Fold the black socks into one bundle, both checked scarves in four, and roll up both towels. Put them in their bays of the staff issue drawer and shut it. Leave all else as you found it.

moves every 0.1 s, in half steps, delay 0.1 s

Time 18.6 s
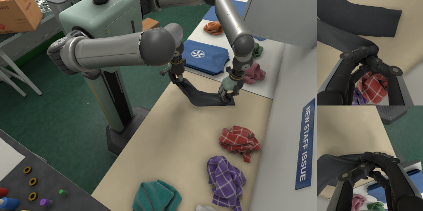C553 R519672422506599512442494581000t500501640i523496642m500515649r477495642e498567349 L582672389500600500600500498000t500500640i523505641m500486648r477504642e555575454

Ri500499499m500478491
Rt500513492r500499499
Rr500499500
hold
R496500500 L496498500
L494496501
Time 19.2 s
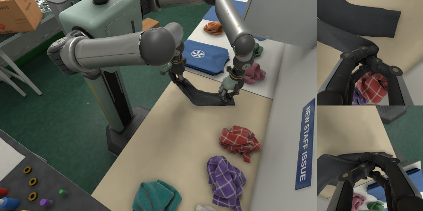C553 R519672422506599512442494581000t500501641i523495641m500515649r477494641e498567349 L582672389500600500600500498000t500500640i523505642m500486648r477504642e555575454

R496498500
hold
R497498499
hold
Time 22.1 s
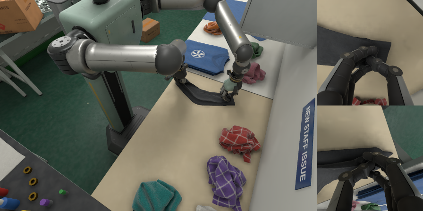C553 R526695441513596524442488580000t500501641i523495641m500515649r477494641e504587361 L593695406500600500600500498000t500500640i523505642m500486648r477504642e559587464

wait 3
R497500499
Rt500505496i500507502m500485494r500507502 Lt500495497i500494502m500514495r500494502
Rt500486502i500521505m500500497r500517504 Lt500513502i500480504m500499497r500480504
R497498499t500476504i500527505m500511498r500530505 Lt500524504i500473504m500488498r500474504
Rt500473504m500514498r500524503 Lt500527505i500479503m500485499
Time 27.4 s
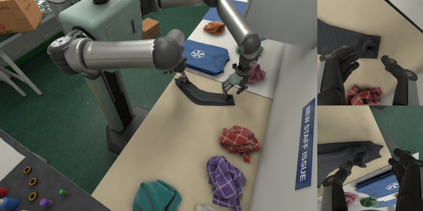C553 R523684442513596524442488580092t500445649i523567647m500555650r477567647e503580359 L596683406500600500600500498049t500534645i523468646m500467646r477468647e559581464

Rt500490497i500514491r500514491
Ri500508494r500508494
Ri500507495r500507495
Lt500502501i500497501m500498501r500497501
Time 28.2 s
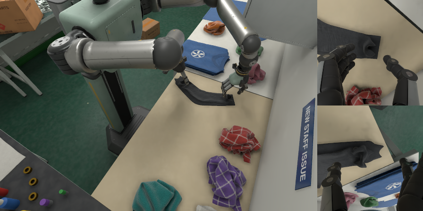C553 R523684442513596524442488580126t500424645i523603629m500574647r477603629e503580359 L596683406500600500600500498069t500543648i523451649m500457649r477450649e559581464

Lt500520496i500473487m500481497r500467484
Lt500510497i500485489
Li500491492r500490492
hold
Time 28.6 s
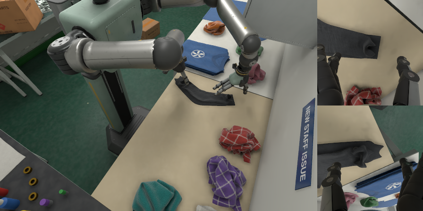C553 R523684442513596524442488580126t500424645i523603629m500574647r477603629e503580359 L596683406500600500600500498126t500573646i523403634m500427647r477402633e559581464

Rt500504500m500497500 Lt500498500m500503500
R498500501t500507500m500494500 Lt500493500i500498499m500507500
R498502501501500497500t500510500m500491500 L497500499t500490500m500510500
R498502501t500510499m500490499 Lt500489499m500510499
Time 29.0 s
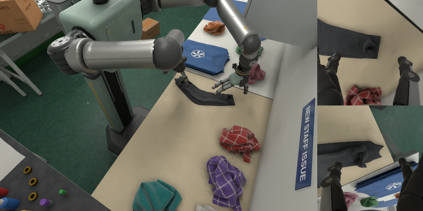C553 R523684442513596524442488580125t500428645i523603629m500570647r477603629e503580359 L596683406500600500600500498125t500572646i523397629m500429647r477397629e559581464

R498502501499500498500t500510499m500490499 L497500499t500491499m500510499
R498502501t500508500m500490500 L497500499t500493500m500510500
R498502501499500498500t500507500m500490500 Lt500494500m500511500
R498502501498502496500t500506500m500489500 L498500501t500494500m500511500
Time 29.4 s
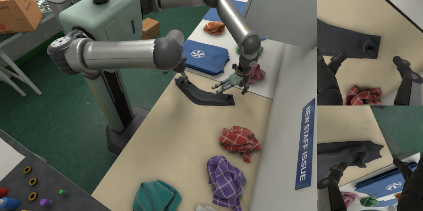C553 R524684442514596524442489580101t500439645i523603629m500558647r477603629e503580360 L596684406500600500600500498101t500561645i523397629m500442646r477397629e559582464

R496502502t500506500m500488500 Lt500493500m500512500
R496502502499500498500t500507500m500488500 L497500499t500493500m500512500
R498502501499500498500t500508500m500488500 Lt500492500m500512500
R498502501t500509500m500488500 L497500499t500492500m500512500
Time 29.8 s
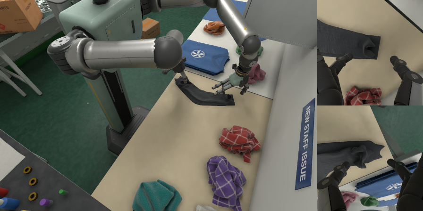C553 R524685443516596522442491581081t500446645i523603629m500544647r477603629e503581361 L597684406500600500600500498080t500554645i523397629m500456647r477397629e559582463

R498502501499500498500t500509500m500488500 Lt500491500m500512500
R498502501t500509500m500489500 Lt500491499m500512500
R498502501498500496500t500509500m500495500 L497500499t500491500m500511500
R498502501t500509500m500495500 Lt500491500m500505500
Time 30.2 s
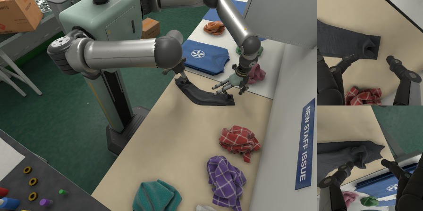C553 R524686443517596522442492581058t500455645i523603629m500531647r477603629e504581362 L597684406500600500600500498058t500545645i523397629m500470647r477397629e559582463

R498500501t500510500 Lt500490500m500504500
R498502501499500498500t500511500m500498500 L497498499t500489500
R496502502t500502499m500497499 L497500499t500488500
R496502502499500498500t500508498i500497502m500487496r500497503e500496504 Lt500498499m500504499
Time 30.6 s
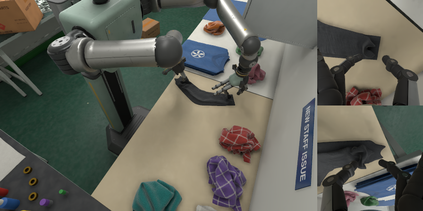C553 R524687443519596521442494581043t500465645i523603629m500526647r477603629e504581363 L597685406500600500600500498041t500535645i523397629m500476647r477397629e559583463

R498502501500502496500t500503500i500499500m500501500r500499500e500498504 L497500499t500492498i500502502m500514496r500504503
R498502501t500505500i500501499m500503501e501510497 Lt500497500i500501500m500499500r500500501
R498502501499500498500r500501499e502520495 L497500499t500496500m500496501
R500502500r500504496e502524495 Lt500497501i500499499
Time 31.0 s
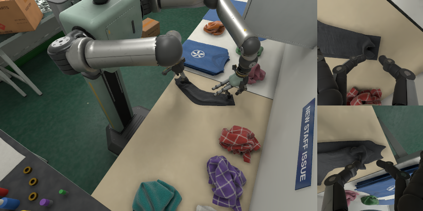C553 R524688444521596521442495582035t500470645i523601630m500523646r477600632e504582364 L597685406500600500600500498025t500527644i523398630m500484645r477400631e559583463

R498502501499500498500r500504496e501516497 Li500496496
R498502501r500504496e501508502 L498498501i500496496
R498500501498500496500e501502506 L498498501i500496496
R498502501e501502506 L497500499
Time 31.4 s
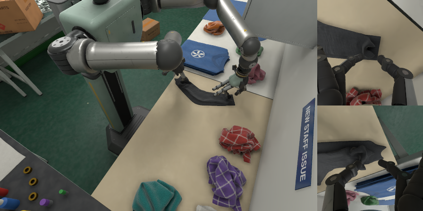C553 R524688444521596520442496582036t500472645i523603628m500525646r477599632e504585364 L597686406500600500600500498030t500525645i523400632m500478646r477398630e559583463

R498502501e501508502
R498502501499502498500e500506500 L497500499
R498502501
R497502504499500498500 L497500499
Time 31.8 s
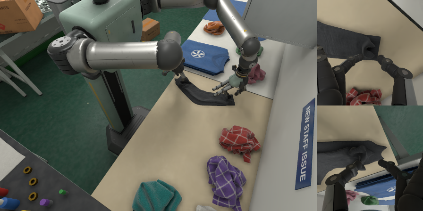C553 R525689445523596519443498582036t500472645i523603629m500525646r477600632e504586365 L597686406500600500600500498029t500525645i523400632m500477646r477398630e559583463

R498502501498500496500
R498502501 L497500499
hold
R498502501499500498500e502514499 L498500501
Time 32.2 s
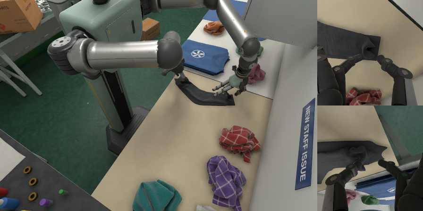C553 R525690445525595518443499582036t500472645i523603629m500525646r477600632e505586367 L597686406500600500600500498029t500525645i523400632m500477646r477398630e559584462

Re501516497
L497500499
hold
hold
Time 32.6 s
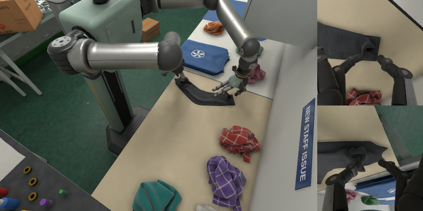C553 R525691445525595517443500582036t500472645i523603629m500525646r477600632e505588366 L597687406500600500600500498029t500525645i523400632m500477646r477398630e559584462

hold
R497508499 L509482500
R498514496 L523468497
R498516496e502520495 L528462497
